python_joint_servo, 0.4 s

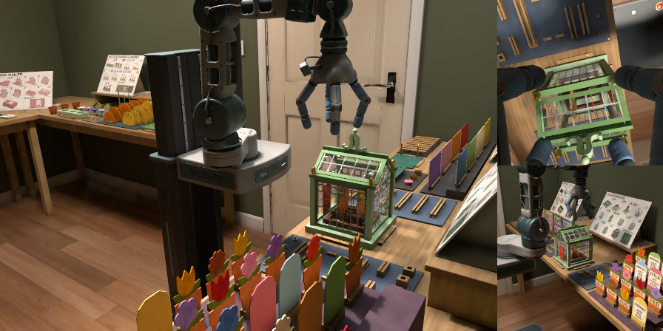R joints 63 -76 -5 103 -2 82 -108, 428 -79 318, 0 0 -100, -53 85 0, 98, tips 0 -59 157, 58 0 158, 0 58 157, -58 0 157. Torso joints 593. Base. Camera 868 -980 552, -58 75 -32, 80 60 -4
arm.servo_j([1.101, -1.323, -0.089, 1.797, -0.032, 1.434, -1.881])
arm.gripper.move(0.098)
arm.move_thumb(0.000, -0.059, 0.157)
arm.move_index(0.058, 0.000, 0.158)
arm.move_middle(0.000, 0.058, 0.157)
arm.move_ring(-0.058, 0.000, 0.157)
torso.move(0.593)
base.move(0.000, 0.000, 0.000)

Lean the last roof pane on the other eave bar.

arm.servo_j([1.231, -1.341, -0.078, 1.661, -0.019, 1.559, -1.807])
arm.move_thumb(0.000, -0.058, 0.157)
arm.move_index(0.058, 0.000, 0.157)
arm.move_middle(0.000, 0.059, 0.157)
arm.move_ring(-0.059, 0.000, 0.157)
